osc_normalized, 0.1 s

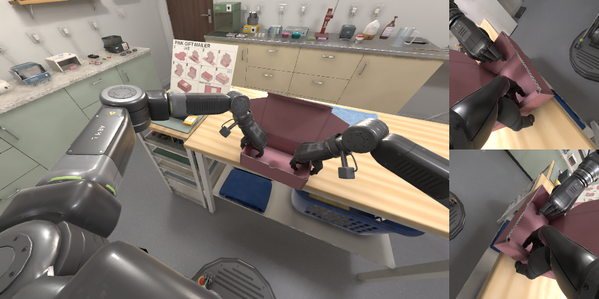R 501 -80 885, 12 -17 -98, 11 98 -16, 20, tips 15 22 124, 15 72 124, 7 43 71, -10 41 64, -21 39 58. L 524 121 874, 16 17 -97, 10 98 19, 30, tips 15 -16 124, 15 -78 125, 6 -44 75, -10 -40 66, -22 -39 60. Base. Head 24 44. Camera 97 35 1353, 61 29 -74, 41 -91 -3

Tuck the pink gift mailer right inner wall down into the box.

[-0.001, -0.005, -0.015, 0.000, 0.000, 0.000, 0.69, 0.000, 0.000, 0.000, 0.000, -0.008, -0.001, 0.000, 0.000, 0.000, 0.000, 0.000, -0.007, -0.001, 0.007, -0.009, 0.000, 0.000, 0.000, 0.000, 0.000, 0.000, 0.27, 0.000, 0.000, 0.000, 0.000, 0.000, 0.000, 0.000, 0.000, 0.000, 0.000, 0.000, 0.000, 0.000, 0.000, 0.000, 0.000, 0.000, 0.000, 0.000, 0.000]
